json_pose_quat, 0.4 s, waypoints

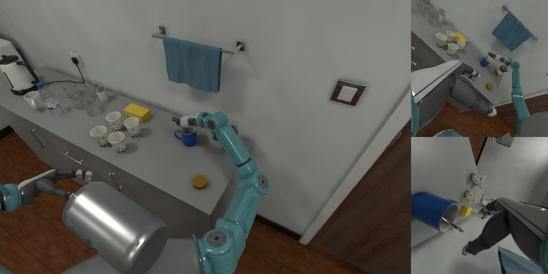R 750 -283 171, 88 -8 -46, 10 100 1, 89, tips 15 -5 124, 21 98 125, 4 101 125. L 376 88 328, -23 -92 -33, -93 10 36, 85, tips 15 3 125, 21 -97 126, 4 -98 125. Camera -50 -167 857, 68 -17 -71, -27 -96 -3
{"right": {"position": [0.750, -0.283, 0.171], "rotation": [0.518, 0.045, 0.854, -0.021], "gripper": 0.089, "thumb": [0.015, -0.005, 0.124], "index": [0.021, 0.098, 0.125], "middle": [0.004, 0.101, 0.125]}, "left": {"position": [0.376, 0.088, 0.328], "rotation": [0.516, 0.616, -0.533, 0.264], "gripper": 0.085, "thumb": [0.015, 0.003, 0.125], "index": [0.021, -0.097, 0.126], "middle": [0.004, -0.098, 0.125]}}

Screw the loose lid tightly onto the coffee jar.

{"right": {"gripper": 0.088, "thumb": [0.015, -0.004, 0.125], "middle": [0.004, 0.099, 0.125]}, "left": {"position": [0.400, 0.033, 0.310], "rotation": [0.443, 0.566, -0.656, 0.229], "gripper": 0.081, "thumb": [0.015, 0.000, 0.125], "index": [0.021, -0.095, 0.126], "middle": [0.004, -0.095, 0.125]}}
